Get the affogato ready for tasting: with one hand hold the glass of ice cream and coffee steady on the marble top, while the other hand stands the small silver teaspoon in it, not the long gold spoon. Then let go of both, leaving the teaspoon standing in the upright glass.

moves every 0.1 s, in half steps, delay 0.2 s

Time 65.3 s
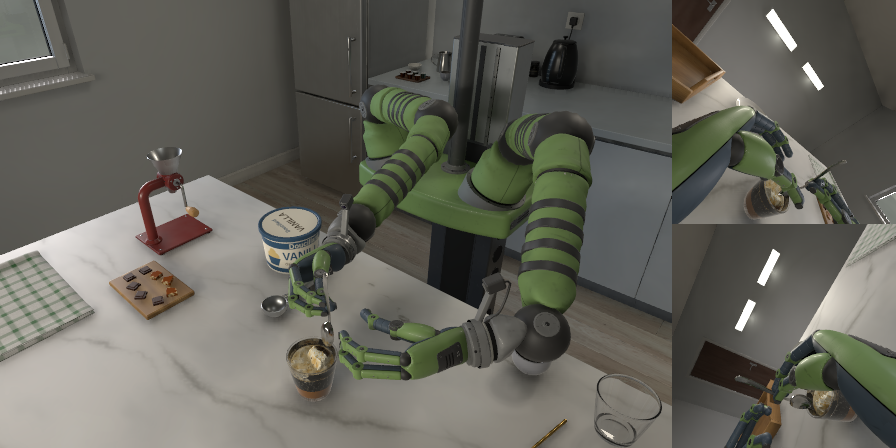C532 R493625398522499403403511478000t514536646i523545643m506547644e557602535 L504625384417513554554498584042t515493646i523436644m506436644e597583457

L499474514510498506500t500489500
L497476515510498506500t500498500i500503499m500501499
L493476517508498507500t499499500i500501500m500500499
L488476520507498505500t499498500
L483480523506498503500m500499500
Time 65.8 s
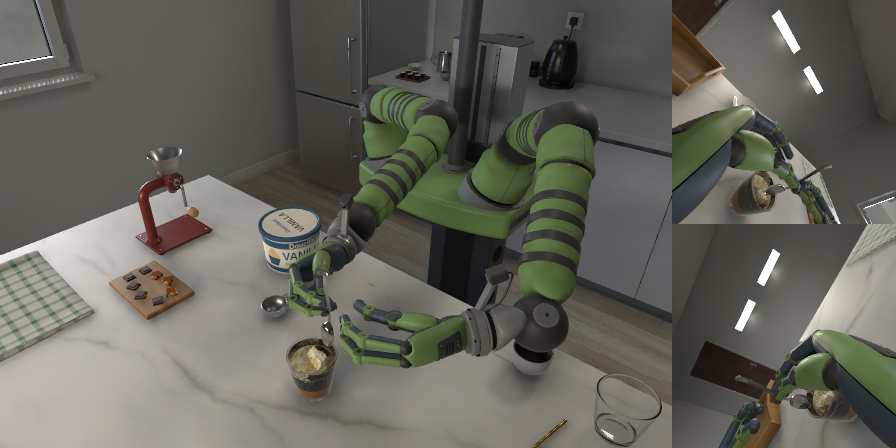C532 R493625397522499403403511478000t514536646i523545643m506547644e557602535 L504620386415506553553494585027t515482647i523440643m506440643e599580458

L478486523t500497500i500499500
L476490522503500501500m500500501
L473494522
L475496521
L477498517
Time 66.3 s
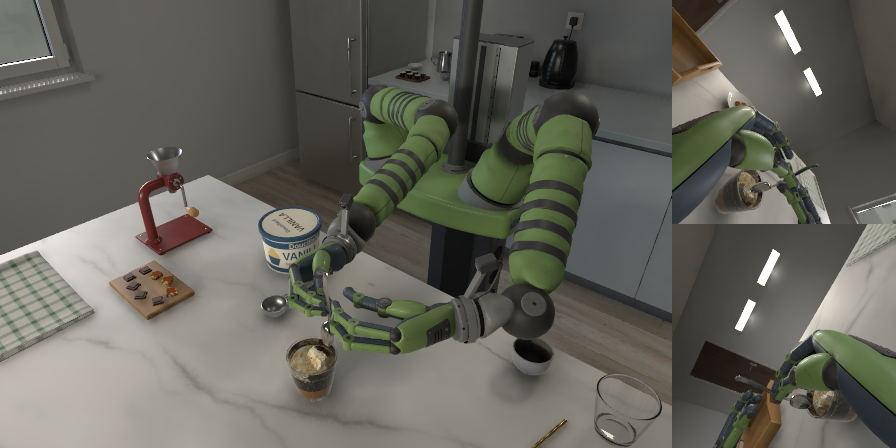C532 R493625398522499403403511478000t514536646i523545643m506547644e557602535 L499617390415502553552493585025t515479647i523439644m506439644e598576460

L481498515
L483498514
L486498512
L490498510
hold
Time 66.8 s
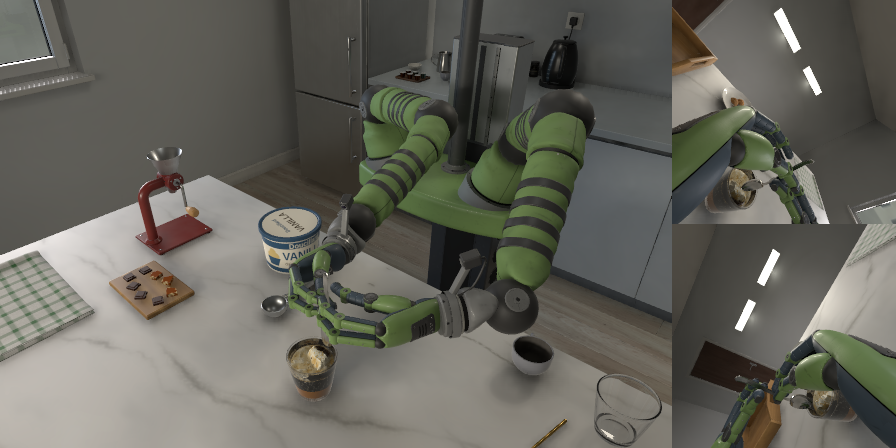C532 R493625397522499403403511478000t514536646i523545643m506547644e557602535 L495618392415502553553492585025t515479647i523439644m506439644e597576461

hold
hold
hold
Lt500495500i500505500m500506500
hold
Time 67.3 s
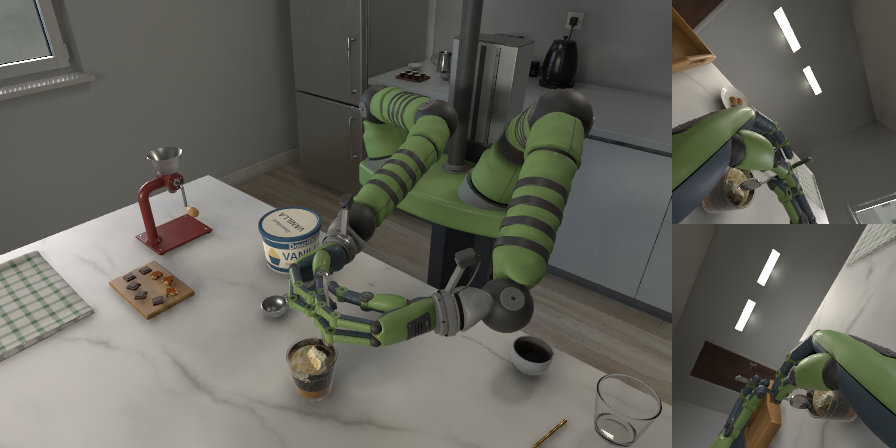C532 R493625398522499403403511478000t514536646i523545643m506547644e557602535 L494618393415502553553492585025t515479647i523439644m506439644e596576461

L500496504t500495500i500505500m500506500
Lt500495500i500505500m500506500
Li500505500m500506500
Lt500496500i500505500m500506500
L499498503t500496499i500505500m500506499
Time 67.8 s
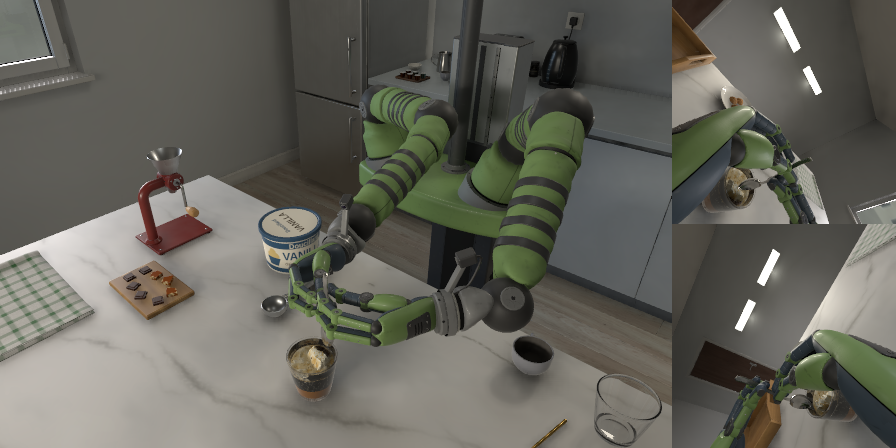C532 R493625398522499403403511478000t514536646i523545643m506547644e557602535 L495618393415503553552492585009t515472647i523447644m506449644e596575461

Rt502514498i498491496m500493497 Li500505500m500505499
Lt500501500i500505500m500501500
Ri498491496 Lt500496500i499502499m500502499
Rt502516498i497490496m500492497 Lt501486499i498506496m499505497
Lt502475498i497510494m499508496
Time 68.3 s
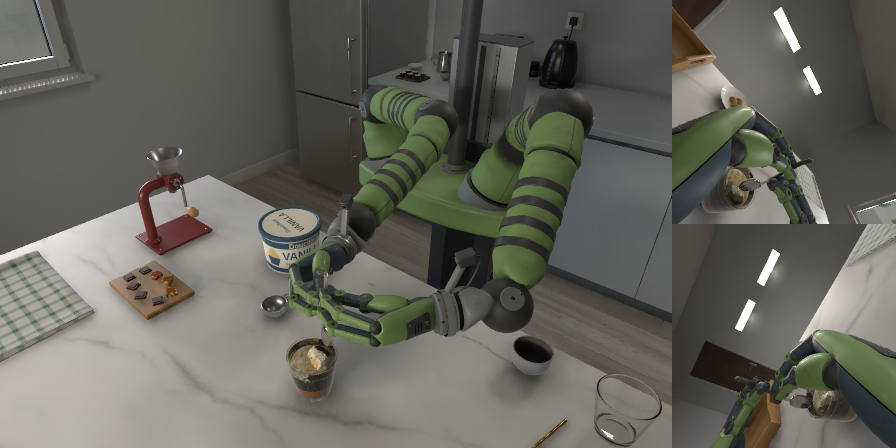C532 R493625398522499403403511478000t514536645i523544643m506546644e557602535 L494618393415502553552493585002t515470646i523453644m506453644e596576461

Rt502514499i497492497m500494498 Lt502475497i497512494m499509495
Rt502512499i498493497m499496498 Lt502475497i497513494m500510495
Lm500511494
Rt502511499i499494497
Rt502510499
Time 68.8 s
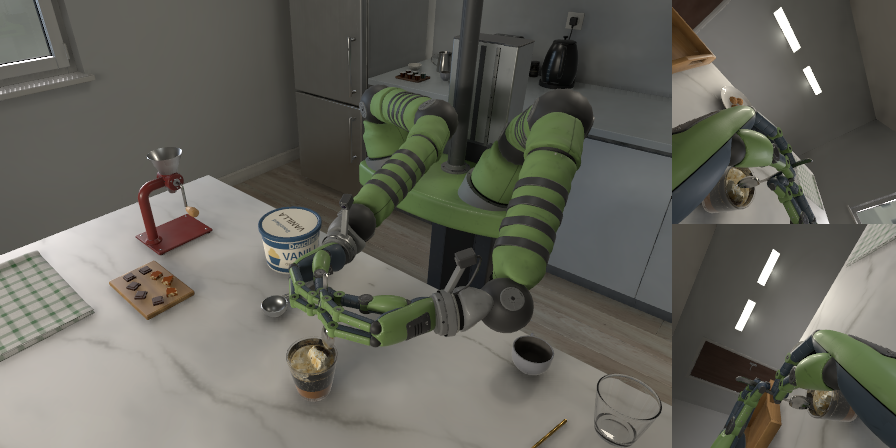C532 R493625398522499403403511478000t514537646i523544643m506545644e557602535 L494618393415503553552492585000t514466646i523453643m507452644e596576461

Rt502511499
Rt502512499i498493497
Rt502513499m500496498
Rt502514499
Rt502514498i497492496m500495497
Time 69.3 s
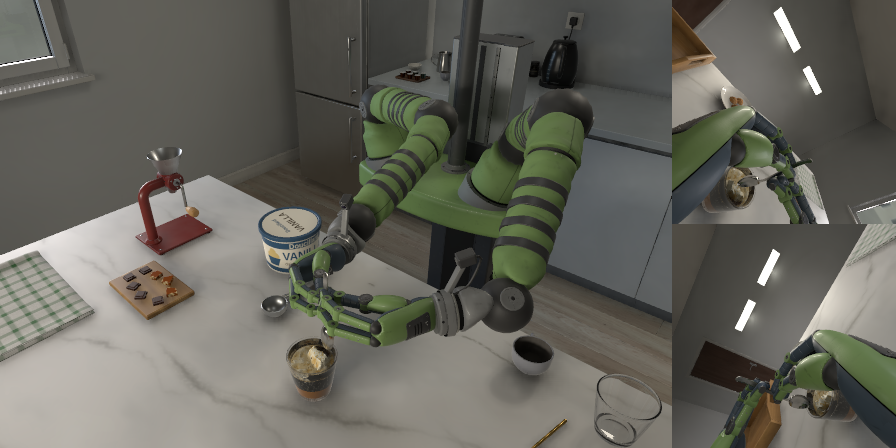C532 R493625398522499403403511478000t514537646i523544643m505545644e557602535 L494618393415503553552492585000t514466647i523453643m507453644e596576461

hold
Rt501500502i500505500m501508501
Rt501472505i503530504m501527504
Rt499450500i503549502m501550501
Rt500449496i501543501m500541500
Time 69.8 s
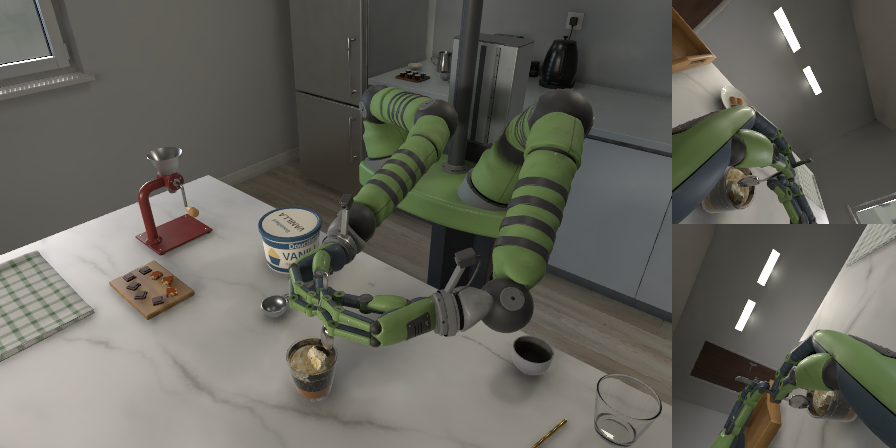C532 R493625398522499403403511478005t515533648i524552645m506554645e557602535 L494618393415503553552492585000t514466647i523453643m507453644e596576461

Rt501468494i497529497
Rt501484495i497513497m499513498
hold
hold
Ri500501500
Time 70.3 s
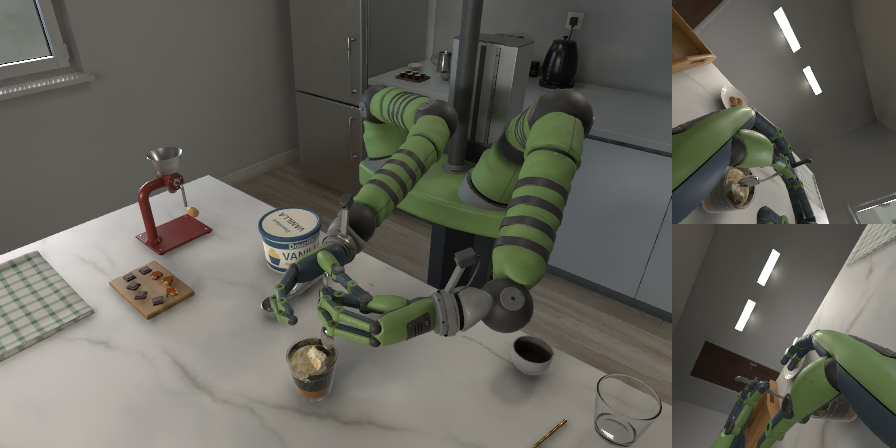C532 R493625398522499403403511478105t515480643i523601644m506600644e557602535 L494618393415503553552492585000t514466647i523453643m507453644e596576461

hold
Rt500500499
hold
hold
Lt504476496i497512494m498512494
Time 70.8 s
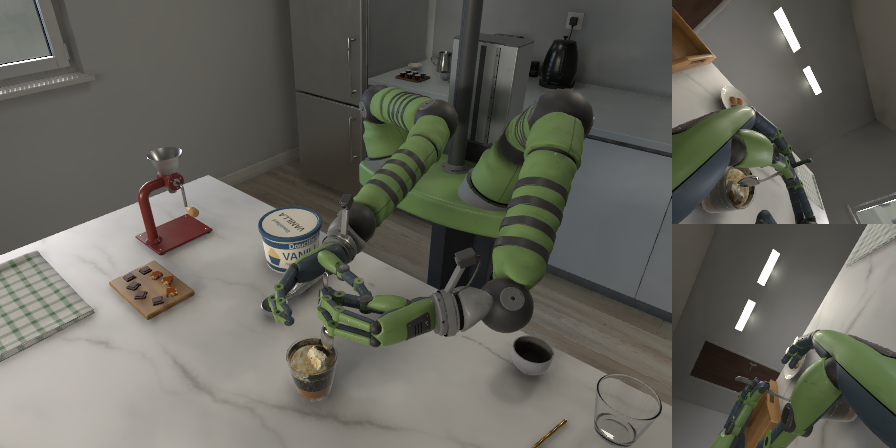C532 R493625398522499403403511478107t515480643i523602644m506602644e557602535 L494618393415503553552492585000t514466647i523453643m507453644e596576461

R498496505
R499496507
R497496515
R496498525
R492498539
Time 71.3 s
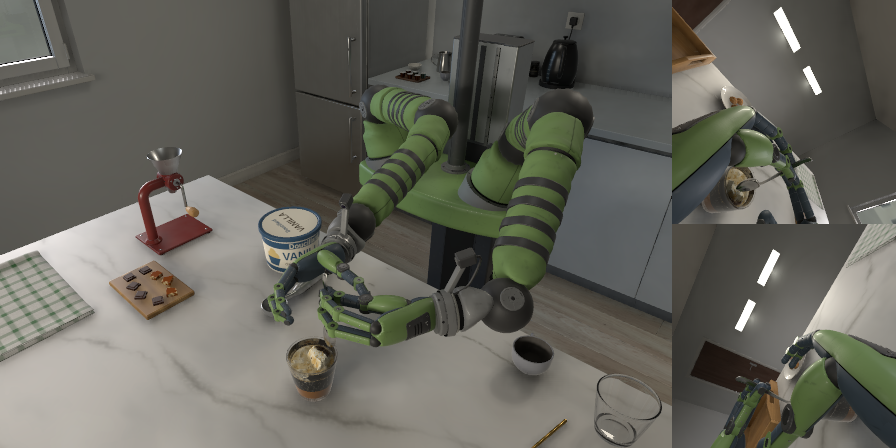C532 R493625398523499403403511477106t515480643i523602644m506602644e557602535 L494618393415503553552492585000t515466646i523453643m505454644e596576461

R488498550
R489498556
R489498556e517476511
R491498541
R496498525 Lt502476497i497512495m500510495
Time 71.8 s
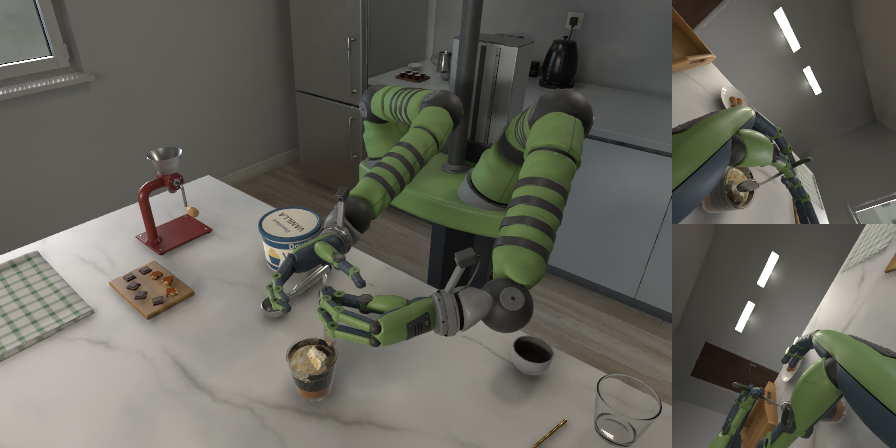C532 R491625407522499403403511478106t515480642i523602644m506602644e561596537 L494618393415502553553492585000t515466646i523453643m505454644e596576461

hold
hold
hold
R496502502505498504500t500498500i500502500m500502500
R493508499510496510500i500503500m500503500
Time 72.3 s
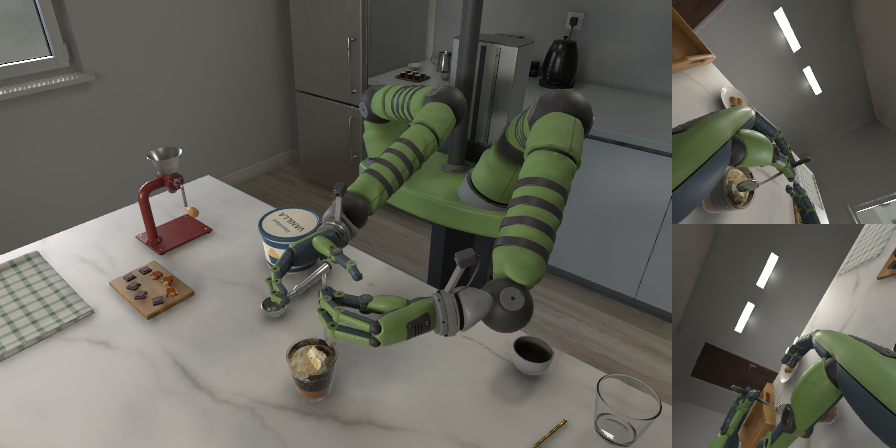C532 R490625410523499403403511477106t515480643i523602644m506602644e562595538 L494618393415503553552492585000t515466646i522453644m505453644e596576461

R487516498519492517500t500498500
R484524495524490523500t500499500
R484526495527488529500e460492490
R483530493530488529500e460496490
R483530493531486531500e459496491
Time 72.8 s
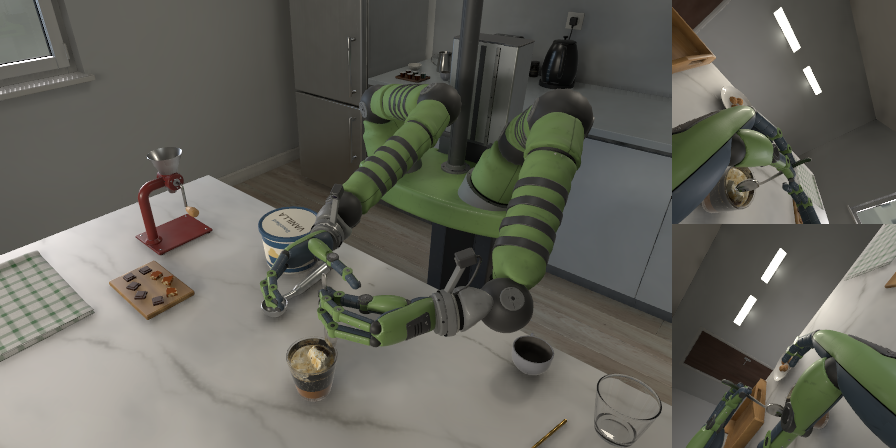C532 R488630409527514405404503474112t515477642i523604644m506604644e557593537 L494618393415503553552492585000t515466646i522453644m505453645e596576461

R482530492531486531500
R485532490530486529500
R488534486530488529500
R490540478530488529500
R493546470530488529500 Lt501476497m500511494
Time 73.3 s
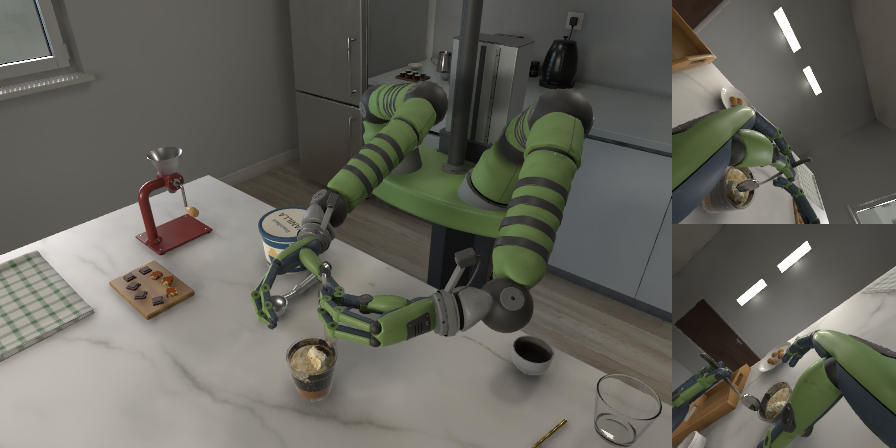C532 R485638406530540413408489463112t515477642i523604644m506604644e549591536 L494618393415503553552492585000t515466646i522453644m505453645e596576461

R500550459524490523500
R506552449517492518500e435544481
R514550447510496510500e442554481
R516542450
R515532460
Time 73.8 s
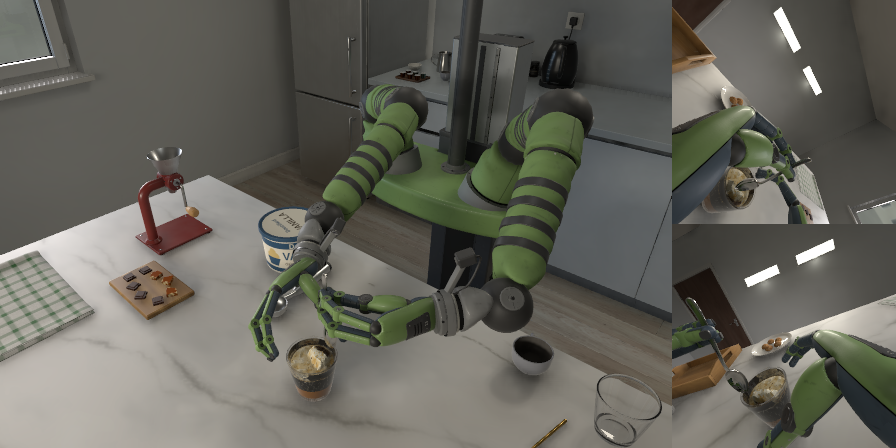C532 R485650398527558423413481455112t515477642i523604644m506604644e537596533 L494618393415503553552492585000t514466646i522453644m505453644e596576461

R512522471
R508512485
hold
hold
hold
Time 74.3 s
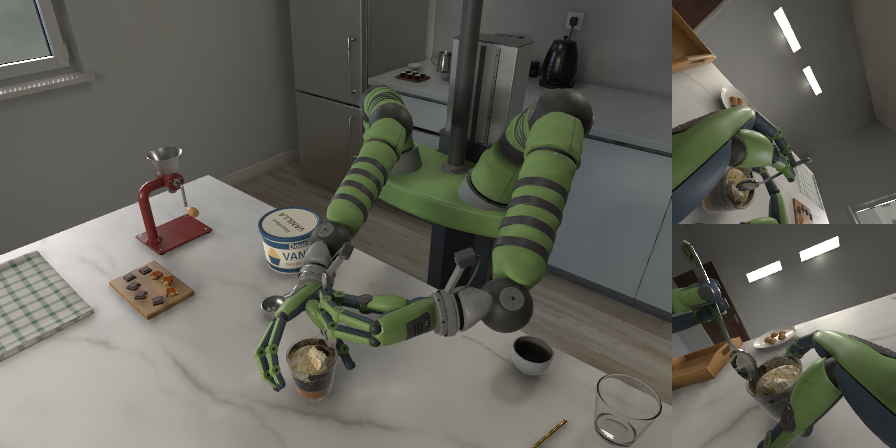C532 R487655391527559424413481455112t515477642i523604644m506604644e530603531 L494618393415503553552492585000t514466646i522453644m505453644e596576461

R499498503t500503501i500498500m500498500
R500498500t500508502i500492500m500492500
R500500500498498501500t500510503i500488500m500488500
R500498500t500510500i500488500m500488500
R500498500t500507499i500488500m500488500
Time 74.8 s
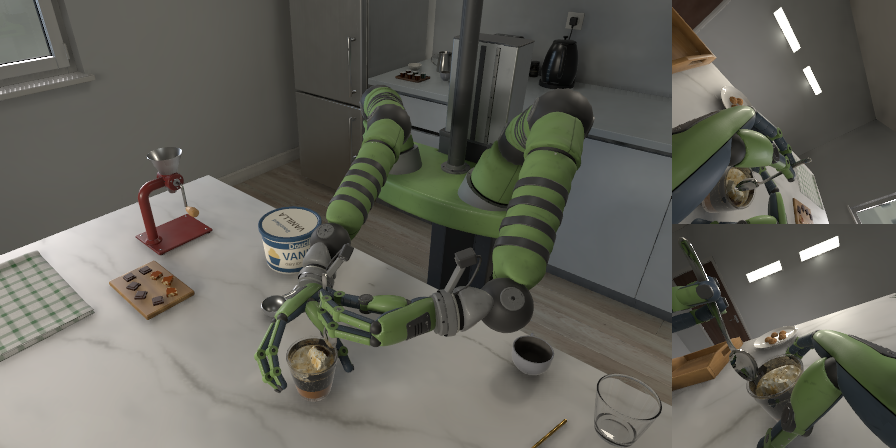C532 R487655391527559424413481455098t515484644i523597644m506597644e529603531 L494618393415503553552492585000t514466646i522453644m505453644e596576461

R500498500i500488500m500488500
Rt500506500i500490500m500490500
Rt500508499i500495500m500495500
Rt501502501i500499500m501500500
Rt501503503i500494499m500498499
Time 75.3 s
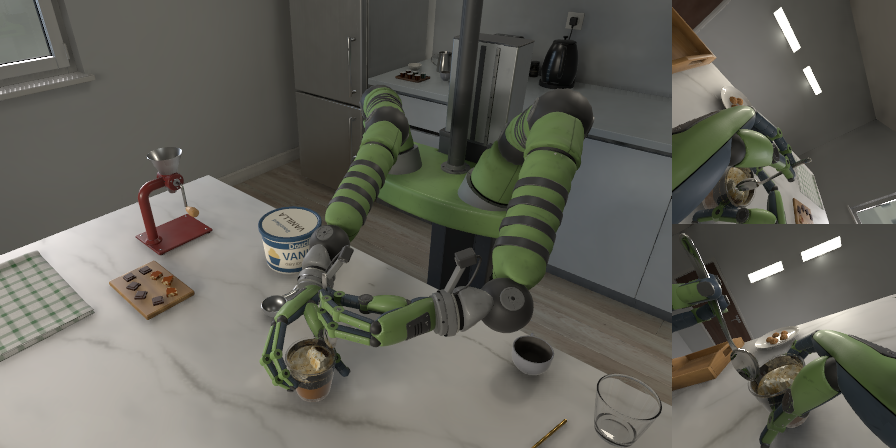C532 R487656390527558424413481454080t514488643i523585644m506583644e528604531 L494618393415503553552492585000t514466646i522453644m505453644e596576461

Rt501505504i499490499m500495499
Rt501507503i499491499
Rm500497499
Rt500507499i500493499m500497499
hold
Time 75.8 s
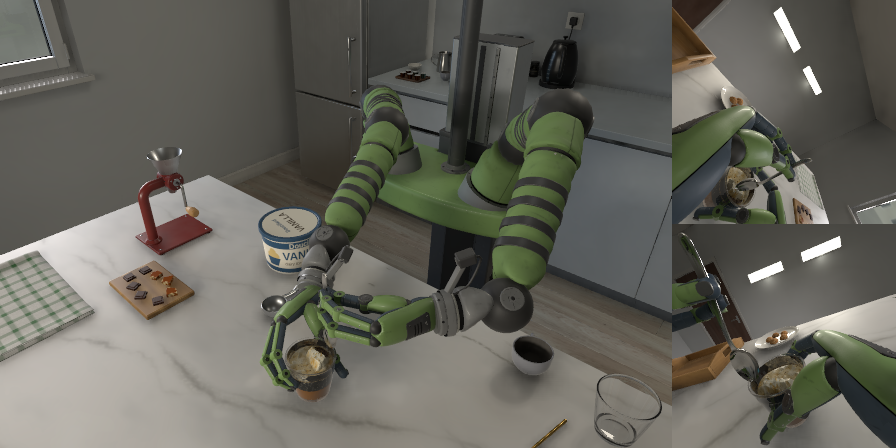C532 R487656390527558423413481454073t515492647i523581644m506580644e528604531 L494618393415503553552492585000t514466646i522453644m505453644e596576461

hold
hold
hold
L498498508502500504500
L495500512504500507500
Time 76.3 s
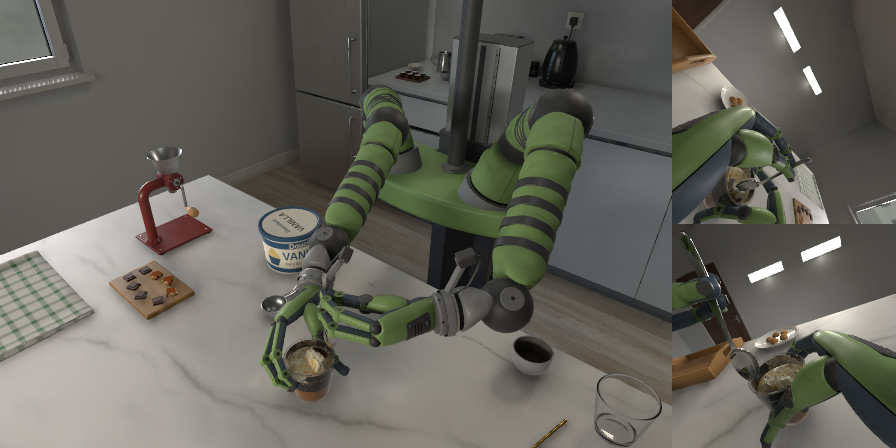C532 R487656390527558423413481454080t514488643i523583644m506582644e528605531 L494618393415503553552492585000t514466646i522453644m505453644e596576461

L492506518506500511500
L494510522504500511500
L495518521503500510500
L500520516
L502520512
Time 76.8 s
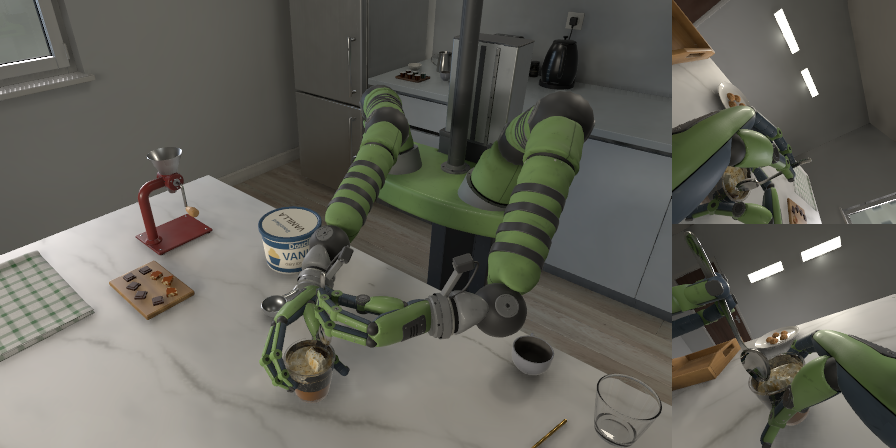C532 R487656390527558423413481454080t514488643i523583644m506582644e528605531 L493619395415496553553493585000t514466646i522453644m505453644e597577460

L505516509
L504512507
hold
L500500504
hold
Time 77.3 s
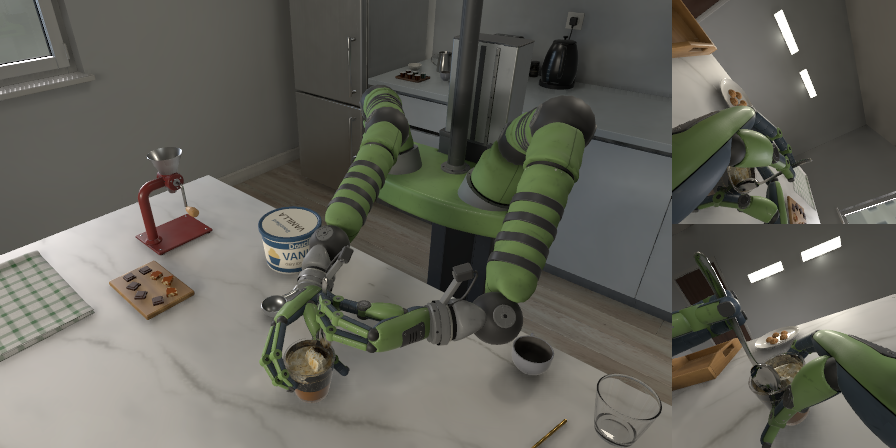C532 R487656390527558423413481454080t514488643i523583644m506582644e528605531 L494623397415495553553494585000t514466646i522453644m505453644e597578459

hold
L499498503t501473495i497513493m500512492
L501502502503500501500t501472495
L501506502i498514493
L501508502
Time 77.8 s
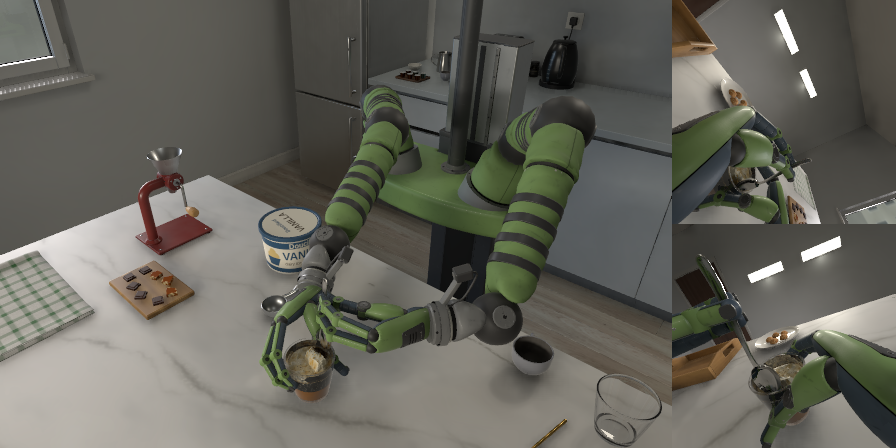C532 R487656390527558423413481454080t514488643i523583644m506582644e528605531 L494623397415494553553493585000t513466646i522453644m505453644e597579459

L501508502
L499508503
L499510503
L499512503
L499512503
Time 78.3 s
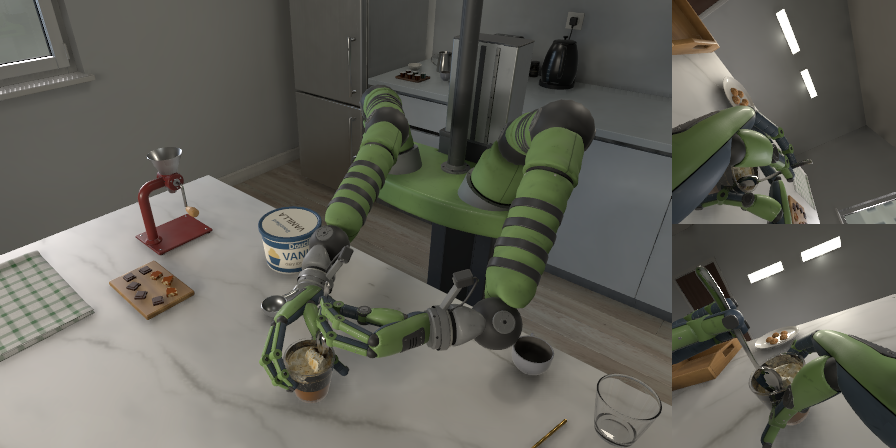C532 R487656390527558423413481454080t513488643i524584644m506582644e528605531 L494625396415493553553493584000t513466646i524454643m505453644e597580458

L498514501
L498514501t503472496i495512494m501513493
L498516501
L499518503
L499518503
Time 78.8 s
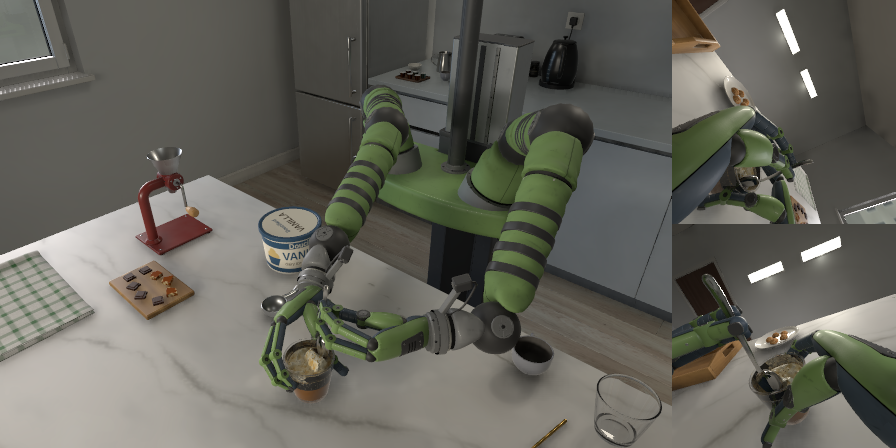C532 R487656390527558423413481454080t513488643i524584644m506583644e528605531 L493626396415493553553493584000t514466646i523453644m507453644e597582458

L499518503
L499518503
L499518503
L498520501
L498520501
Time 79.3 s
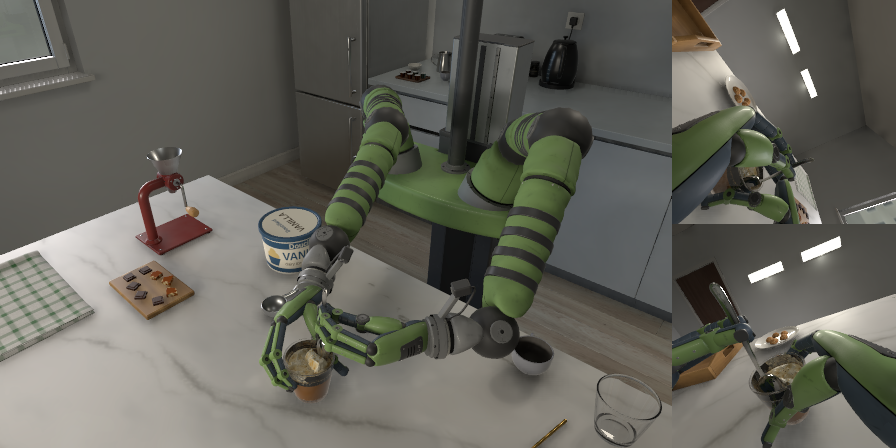C532 R487656390527558423413481454080t513488643i524584644m506583644e528605531 L493628396415493553553493584000t514466646i522453644m508453644e596583457

L498520501
L499520503
L499522503
L499522503
L499522503
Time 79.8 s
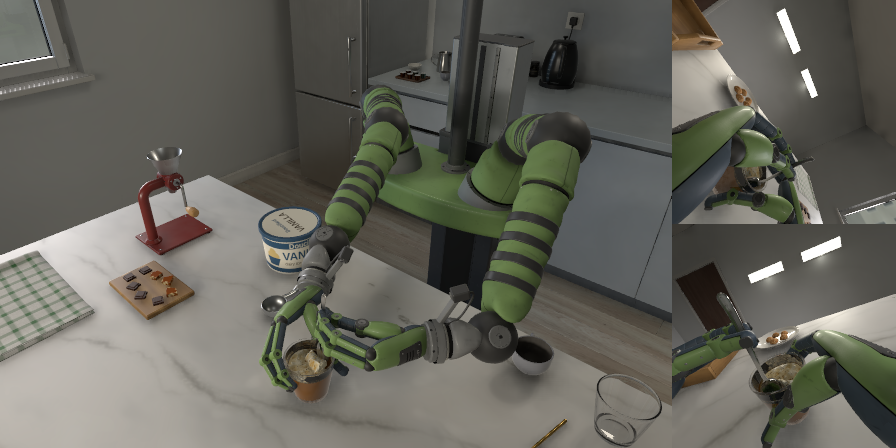C532 R487656390527558423413481454080t513489643i524584644m506583644e528605531 L493630395415493553553493584000t515466646i522453644m508453644e596585457

L499522503
L499522503
hold
hold
hold
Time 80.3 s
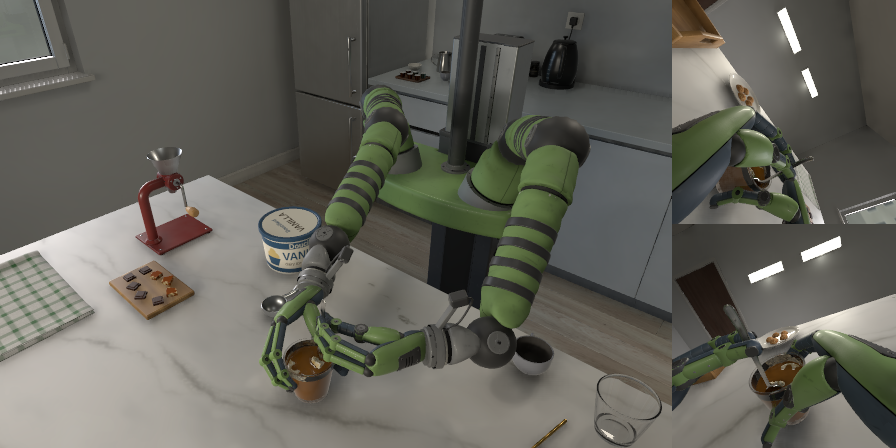C532 R487656390527558423413481454080t513489643i524584644m506583644e527605531 L493633395415493553553493584000t515465646i522453644m508453644e595587456

L500508504
hold
hold
Lt502473495m497514492
hold
